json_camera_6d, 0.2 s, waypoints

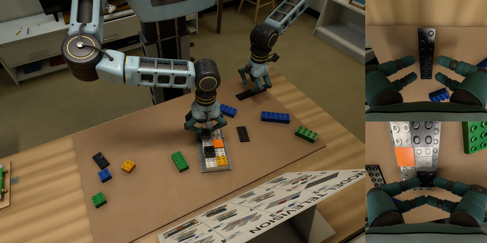R 72 26 797, 5 66 75, -100 9 -2, 20, tips 19 -17 109, 19 19 109, -19 6 104, -19 -6 104. L 275 -132 955, 5 66 75, 43 67 -61, 34, tips 19 25 109, 19 -25 109, -19 -25 110, -19 25 109. Base. Camera 682, -5 -66 -75
{"right": {"position": [0.072, 0.026, 0.797], "rotation": [0.079, 0.747, -0.660, -0.996, 0.092, -0.015], "gripper": 0.020, "thumb": [0.019, -0.017, 0.109], "index": [0.019, 0.019, 0.109], "middle": [-0.019, 0.006, 0.104], "ring": [-0.019, -0.006, 0.104]}, "left": {"position": [0.275, -0.132, 0.955], "rotation": [0.903, -0.351, 0.248, 0.427, 0.668, -0.610], "gripper": 0.034, "thumb": [0.019, 0.025, 0.109], "index": [0.019, -0.025, 0.109], "middle": [-0.019, -0.025, 0.110], "ring": [-0.019, 0.025, 0.109]}, "base": [0.000, 0.000, 0.000]}

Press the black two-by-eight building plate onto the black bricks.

{"right": {"position": [0.071, 0.026, 0.797], "rotation": [0.079, 0.747, -0.661, -0.996, 0.092, -0.015], "gripper": 0.005, "thumb": [0.019, -0.009, 0.104], "index": [0.019, 0.005, 0.100], "middle": [-0.019, 0.004, 0.103], "ring": [-0.019, -0.004, 0.103]}, "left": {"position": [0.274, -0.131, 0.955], "rotation": [0.903, -0.351, 0.247, 0.427, 0.668, -0.610], "gripper": 0.034, "thumb": [0.019, 0.025, 0.110], "index": [0.019, -0.025, 0.109], "middle": [-0.019, -0.025, 0.109], "ring": [-0.019, 0.025, 0.109]}, "base": [0.000, 0.000, 0.000]}
